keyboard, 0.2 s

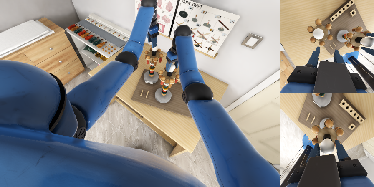R 199 555 541, 0 100 0, 90 0 44, 53. L 77 483 689, 16 98 7, 39 0 -92, 48. Base. Camera 920, 0 85 53, 100 0 0

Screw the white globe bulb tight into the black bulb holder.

R> q25
